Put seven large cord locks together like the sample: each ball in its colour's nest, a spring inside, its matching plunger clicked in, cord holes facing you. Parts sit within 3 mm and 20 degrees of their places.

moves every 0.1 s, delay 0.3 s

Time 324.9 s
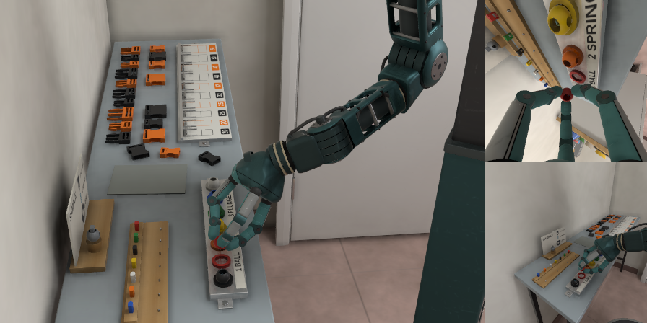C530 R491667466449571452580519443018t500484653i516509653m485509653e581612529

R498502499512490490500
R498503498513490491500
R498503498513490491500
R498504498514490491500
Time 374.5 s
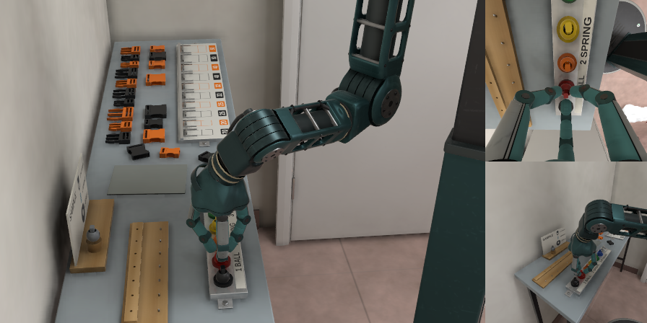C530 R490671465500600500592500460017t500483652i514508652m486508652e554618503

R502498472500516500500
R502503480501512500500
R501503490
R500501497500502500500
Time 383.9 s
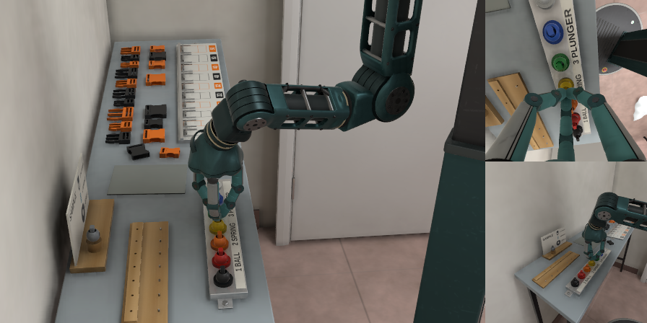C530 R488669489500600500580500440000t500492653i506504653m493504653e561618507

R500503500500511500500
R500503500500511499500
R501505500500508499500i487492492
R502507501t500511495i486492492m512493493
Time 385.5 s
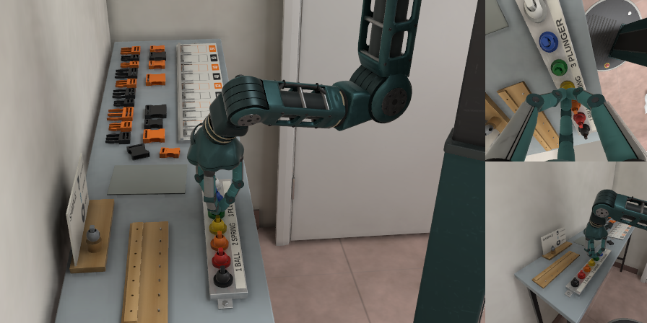C530 R487667492500600500572500431000t500493653i506503653m493504653e559618507

R499501508t500505497i493496496m505497497
R500500503i494496496
R500500500t500505497
hold
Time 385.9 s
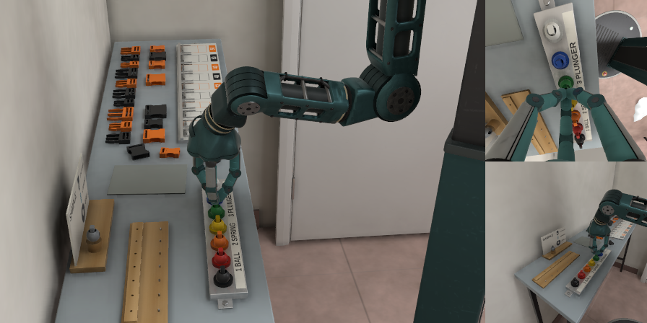C530 R487667500500600500580500440000t500493653i506504653m493504653e564618508

Rt500505498i494497497
R500503500m505497497
R500506500
R501508500
R502508500t500504497
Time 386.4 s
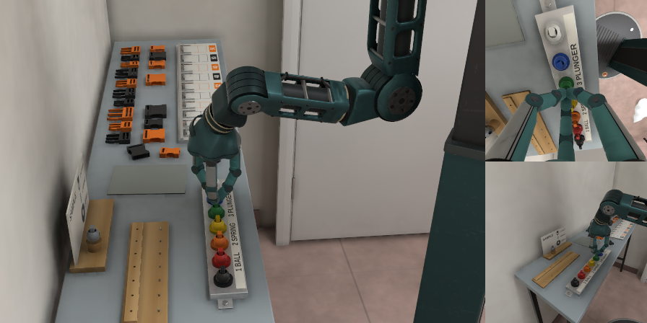C530 R487667501500600500580500440000t500493653i507504653m493504653e564618508

R502509500t500508496i490494495m509495495
R502508500t500511494i487492492m512493492
R501504500
R499499500
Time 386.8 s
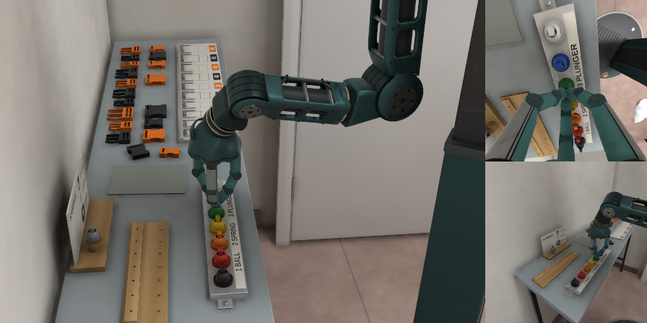C530 R487669501499600500580501440000t500493653i506504653m493504653e564618508

R499496500m512493493
R499493501t500511495i486492492
R500494506
R499496512
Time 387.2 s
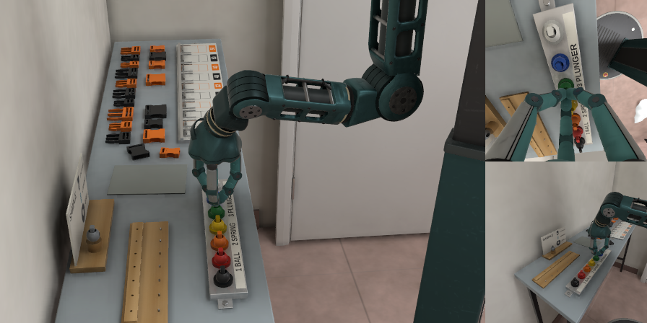C530 R487669501499600500580501440000t500493653i506504653m494504652e564618508

R498499520
R498500524
R498502522
R499502516
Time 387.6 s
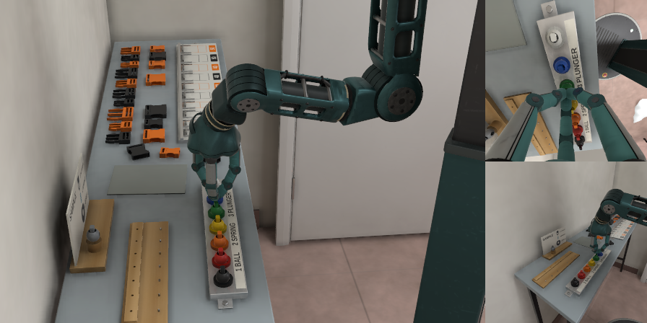C530 R486667503500600500580501440000t500493653i506503653m493504653e564618508

R500502508t500505498i493496497m505497498
Ri494497497
Rt500505497m505497497
Rt500505497
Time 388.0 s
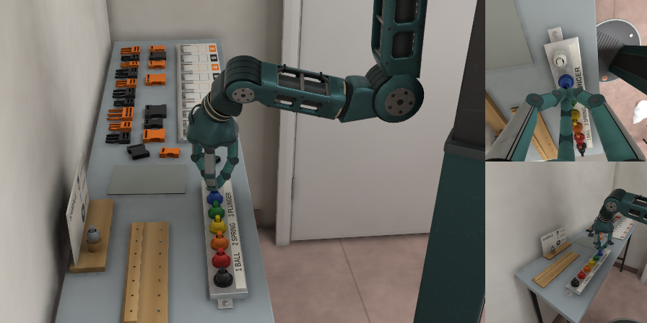C530 R486667512500600500580500440000t500493653i506503653m493504653e565618507

hold
R500502500
R500505500i494497496
R501508500t500504497
R501508500
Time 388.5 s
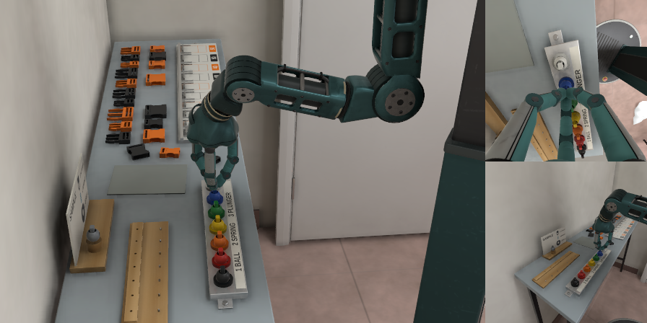C530 R486668513500600500580500440000t500492653i506504654m493504653e565618507

R502509500t500507496i491495495m509495495
hold
R501504500
R500499500t500509497i490494495m510494495
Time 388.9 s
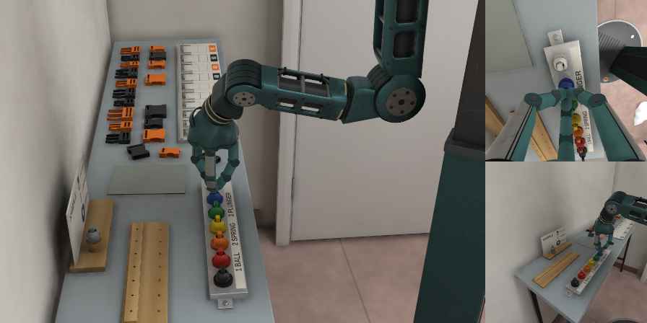C530 R486669513499600500580501440000t500492652i506504653m493504653e566618507

R499495500t500510496i488493494m511494494
R499493501t500511495i487492492m512493493
R500494506t500510495i487493492m511493493
R499496512t500511495i486492492m512493493
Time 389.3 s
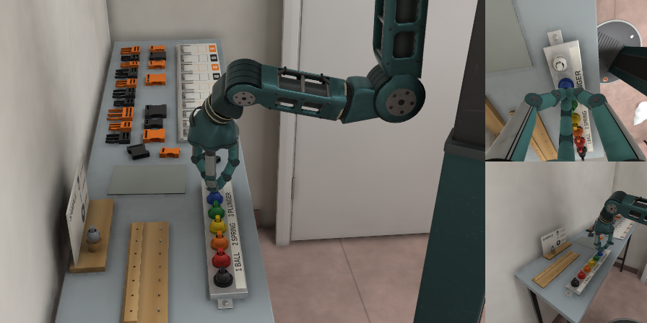C530 R486669513500600500580501440000t500493653i506504653m493504653e566618507

R498499519
R498501524m512493492
R498502522t500511494
R499502516
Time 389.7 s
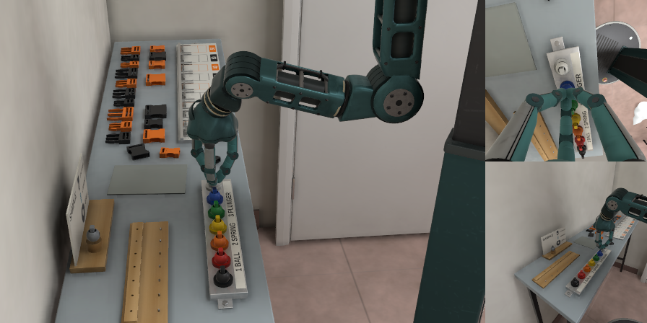C530 R485667516499600500580500440000t500493653i506503653m493504653e565618506

R499501509t500505497i493496496m505497497
Ri494497496
Rt500505497m505497497
Rt500505497
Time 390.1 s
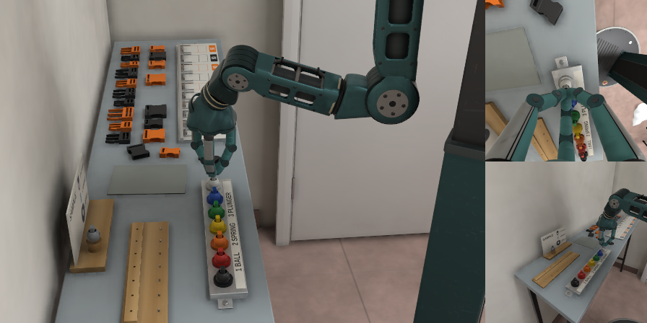C530 R485667524500600500580500440000t500493653i506503654m493504653e564618505

hold
R500503499
R501506499t500504498
R501507500i494497497
R502508500
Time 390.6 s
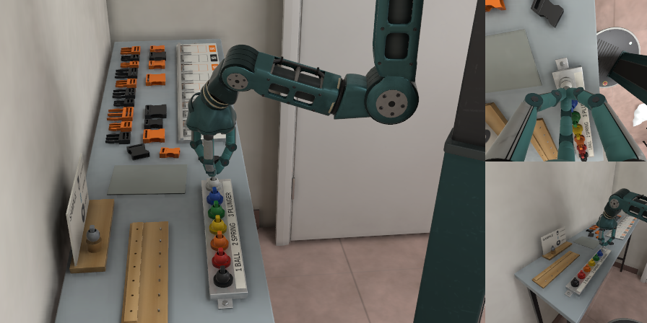C530 R484667525500600500580500440000t500493653i507504653m493504653e564618505

R502509499t500508496i491495495m509495495
Rt500511494i487493492m512493492
R500504500
R500499500m512493493
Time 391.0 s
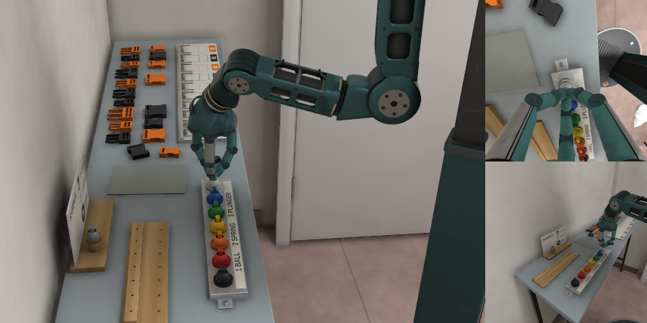C530 R485669525499600501580501440000t500492653i506504653m493504653e564618505

R499495500
R499493500t500511495i486492492m512493493
hold
R501498500
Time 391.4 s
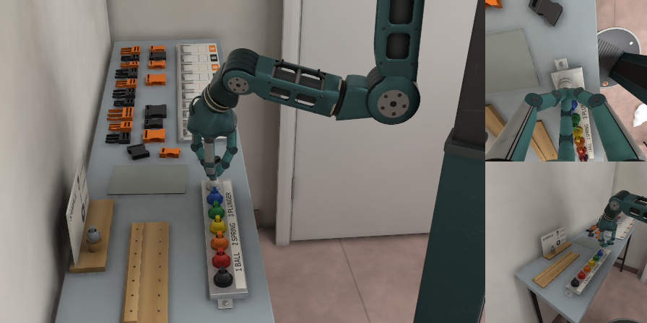C530 R485669525500600500580500440000t500493652i506503653m494504652e564618505

hold
hold
R500491500500503499500t500510495i487492492m512493493
R500480498500508499500t500501498i496498496m503498497
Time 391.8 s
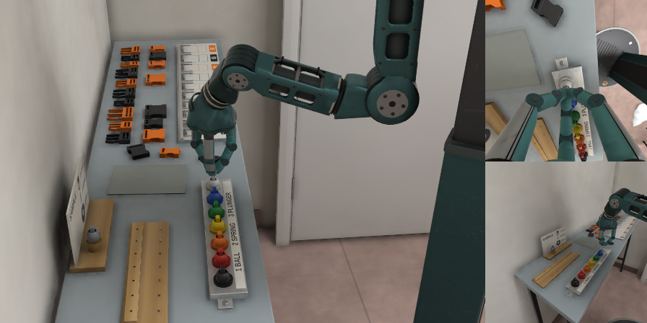C530 R485667525499600500580501440000t500493653i506503653m493504653e564618505

R502468491500516500500t500483500i514508500m486508500
R505463483500522500500t500471501i520512500m479512500
R508469472500526500500t500478500i525514501m476514501
R510479464500526500500t500485499i517510500
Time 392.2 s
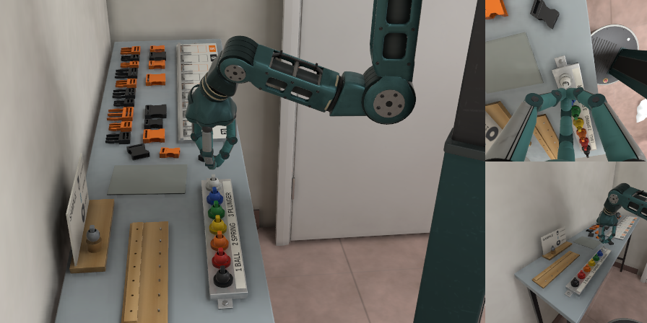C530 R485661524500600500575500433000t500492653i507504653m493504652e562618506

R510490467500520499500t500494499
R507497475500514499500
R504500487499508499500
hold
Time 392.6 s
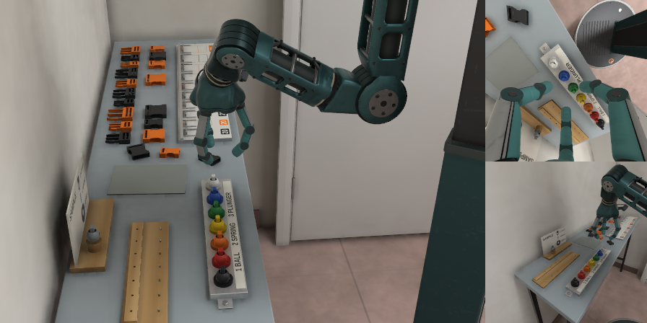C530 R488650512499600501546501411054t500465653i531518653m469518653e557618506

hold
hold
hold
R500500499
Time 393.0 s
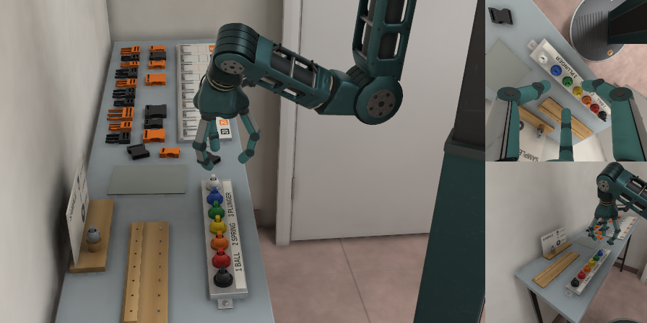C530 R490649507500600500537500407058t500463653i533519653m467519653e555618505

hold
hold
hold
hold
hold
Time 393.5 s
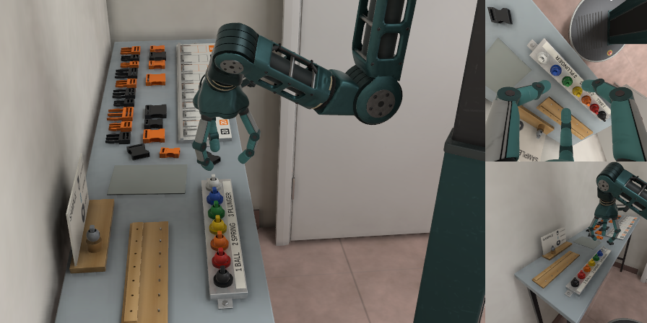C530 R490649507500600500537500407058t500463653i533519653m467519653e555618505

hold
hold
hold
hold
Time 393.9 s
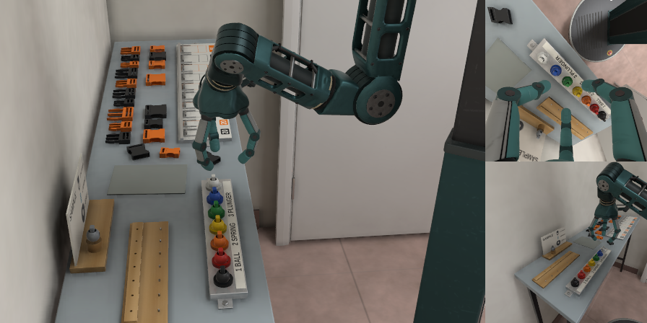C530 R490649507500600500537500407058t500463653i533519653m467519653e555618505

hold
hold
hold
hold
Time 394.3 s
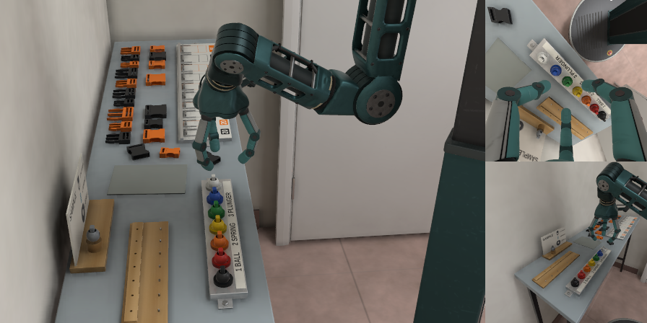C530 R490649507500600500537500407058t500463653i533519653m467519653e555618505

done
